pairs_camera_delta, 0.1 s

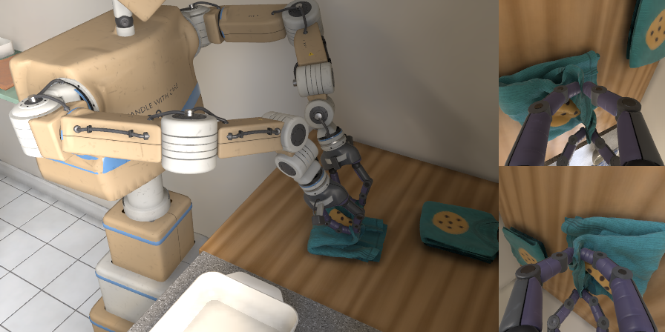R 220 138 1091, 54 67 51, -80 22 56, 1, tips 0 -14 146, 0 3 146. L 257 81 1170, 42 87 26, 80 -22 -56, 0, tips 0 8 146, 0 -7 147. Base. Camera 1720, 0 -81 -58

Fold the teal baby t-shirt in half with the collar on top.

R: position x=+13 y=+7 z=-1 rotation rx=-0.5 ry=+0.8 rz=-1.2 grip=-1 thumb thumb_x=+0 thumb_y=+33 thumb_z=-20 index index_x=+0 index_y=-43 index_z=-38 | L: position x=+14 y=+8 z=-1 rotation rx=-1.0 ry=+0.8 rz=-1.2 thumb thumb_x=+0 thumb_y=-35 thumb_z=-24 index index_x=+0 index_y=+46 index_z=-39 | base forward=+0 left=+0 turn_left=+0.0
